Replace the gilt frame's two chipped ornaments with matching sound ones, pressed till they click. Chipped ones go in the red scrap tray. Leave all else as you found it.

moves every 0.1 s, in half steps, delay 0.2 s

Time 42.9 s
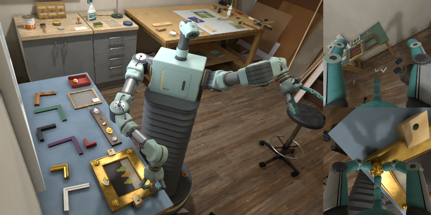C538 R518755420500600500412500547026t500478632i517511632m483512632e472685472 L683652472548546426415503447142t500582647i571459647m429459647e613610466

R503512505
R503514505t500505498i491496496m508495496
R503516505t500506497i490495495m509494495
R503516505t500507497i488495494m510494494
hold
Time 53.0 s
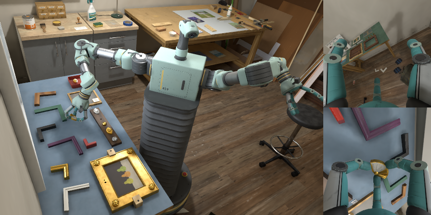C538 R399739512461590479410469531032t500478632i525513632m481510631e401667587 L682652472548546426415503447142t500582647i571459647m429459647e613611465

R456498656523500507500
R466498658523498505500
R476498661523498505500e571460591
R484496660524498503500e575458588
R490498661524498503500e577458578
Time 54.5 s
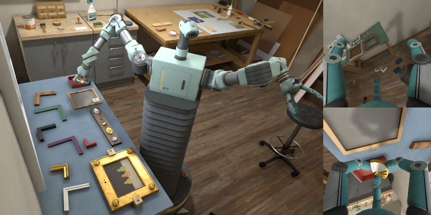C538 R382741610465592518407463507032t500478632i525513632m481511632e444642637 L683652473548546426415503447142t500582647i571459647m429459647e613611465

R466516601499494487500e454488466
R474510574
R486504544499498496500
R495500523
hold
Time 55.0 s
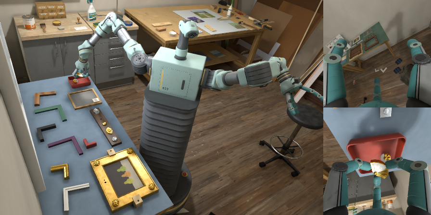C538 R375745632475595517404474504032t500478632i525513632m481511632e439637632 L682652472548546426415503447142t500582647i571459647m429459647e613611465

hold
hold
R503502497500500502500
R502504492
R501512486
R497520485t500506496m508503497
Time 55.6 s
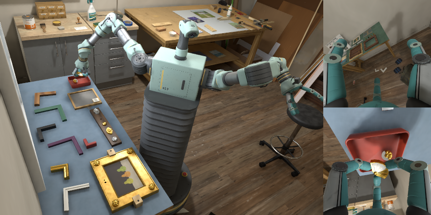C538 R374745634475596517403475504032t500478632i525513632m481511632e439638632 L682652472548546426415503447142t500582647i571459647m429459647e613611465

R494530491
R493536496
R493536503
R495532505500498500500
R497522505
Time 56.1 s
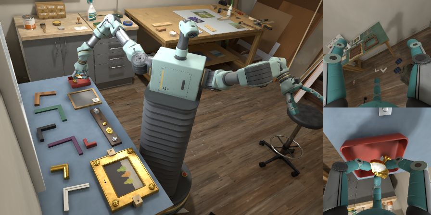C538 R373750632475595516404474504032t500478632i525513632m481512632e436641631 L682652472548546426415503447142t500582647i571459647m429459647e613611465

R497514503
hold
hold
R504500501
hold
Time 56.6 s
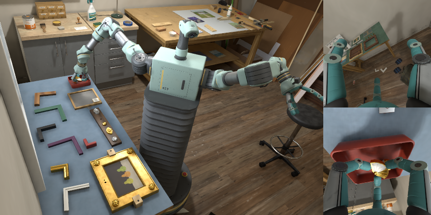C538 R372755632475595516403474503033t500478632i525513632m481512632e434645631 L682652472548546426415503447142t500582647i571459647m429459647e613611465

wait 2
Rt500503498i492495496m504501498
Rt500501500i499500500m501500500
Rt500498500i501500500m499501500
Rt500497500i502501500m497502500
Rt500495500i502501502m496503500
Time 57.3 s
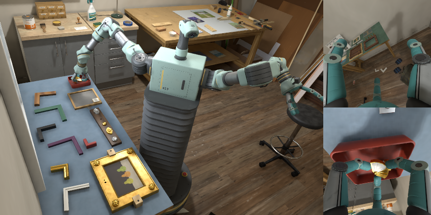C538 R372755632475595516403474503034t500477632i526514632m481512632e434645631 L682652472548546426415503447142t500582647i571459647m429459647e613611465

Ri502502502
Rt500496500i501501501m496502500
Ri498500498
Ri497499498
Ri498500499
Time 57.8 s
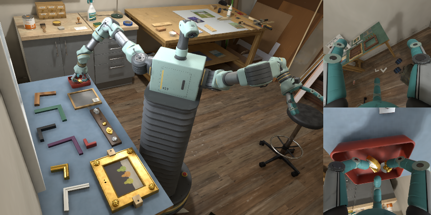C538 R372755632475595516403474503043t500472632i529515634m476515632e434645631 L682652472548546426415503447142t500582647i571459647m429459647e613611465

R504492501m499500500
R504486501
R509476494
R517468485
R530458465502496502500e510460492
R545450442505492505500e514450491
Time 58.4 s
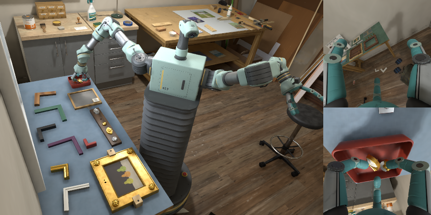C538 R372753632475595516403474503044t500471632i526515632m475515632e434643631 L682652472548546426415503447142t500582647i571459647m429459647e613611465

R558448412506488509500e520450494
R567450387507484514500e521460498
R567458367507478516500e509482498
R561468356504474517500e491502494
R553476348501472513500e467512481
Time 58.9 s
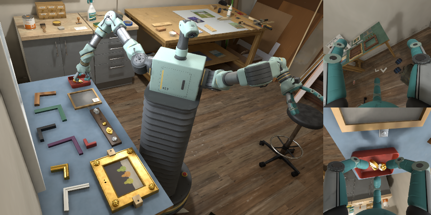C538 R381744619470594518405470497044t500471632i526515632m475515632e439634630 L682652472548546426415503447142t500582647i571459647m429459647e613611465

R546486342495472505500e445518468
R542492339491474492500e427518450
R544496342488474481500
R548498343487476473500
R556498344486476468500e419526428
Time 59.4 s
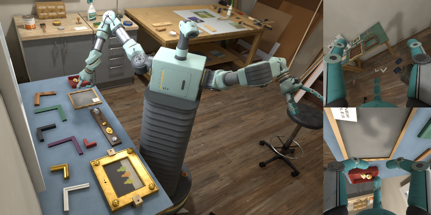C538 R391739588462592512409464479044t500471632i526515632m475515632e434634627 L682652473548546426415503447142t500582647i571459647m429459647e612611465

R564498346491478465500e415538420
R571498349493480466500e416550417
R580500355496482469500e413562408
R589500360498482471500
R598504366501482476500
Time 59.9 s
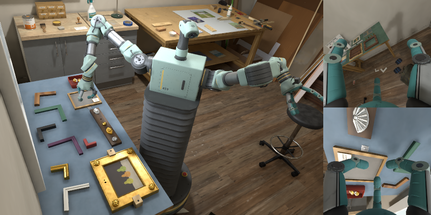C538 R403739556481598500407482467044t500471632i526515632m475515632e419639613 L682652472548546426415503447142t500582647i571459647m429459647e612611465

R607512373502482480500
R617522384501482486500
R625532396502482492500
R624538408499484496500
R620538425500486498500
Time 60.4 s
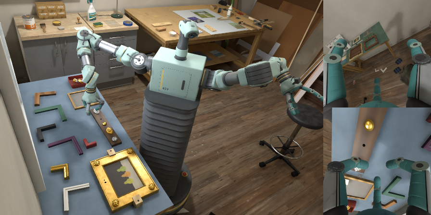C538 R423741528498600500411498455044t500471632i526515632m475515632e403656590 L682652472548546426415503447142t500582647i571459647m429459647e613611465

R602532444498488500500
R578524461500490500500
R552514476
R529506490500496500500
R513502497
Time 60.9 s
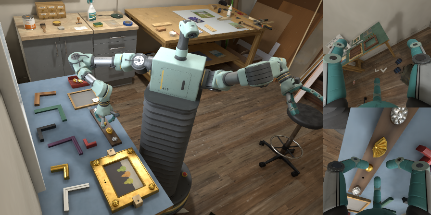C538 R443748514500600500415500447044t500471632i526515632m475515632e398680564 L682652472548546426415503447142t500582647i571459647m429459647e613611465

hold
hold
hold
R507500497t500497500i501501500m498501500
R509502494
R513508486e500510480
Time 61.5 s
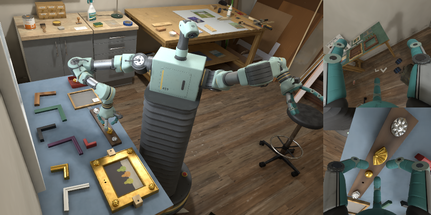C538 R448750512500600500417500445044t500471632i526515632m475515632e399683560 L682652473548546426415503447142t500582647i571459647m429459647e613610465

R514516483e501514476
R514522483498500500500
R511528488
R508528493
R505526497500500500500
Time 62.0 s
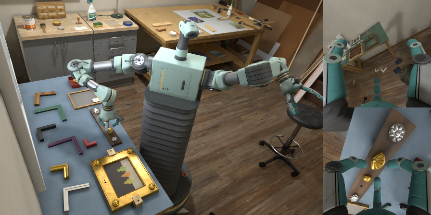C538 R450752509500600500417500445048t500468632i527516632m473516632e399685556 L682652472548546426415503447142t500582647i571459647m429459647e613611465

R504518501
R504512501
hold
hold
hold
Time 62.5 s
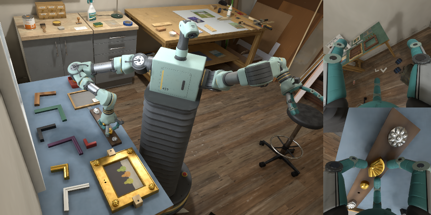C538 R450757508500600500417500445048t500468632i527516632m473516632e400688555 L682652472548546426415503447142t500582647i571459647m429459647e613611465

hold
Rt500505500i496497500m504497500
hold
hold
Rt500506500i496498500m504498500
Ri496498500m504498500
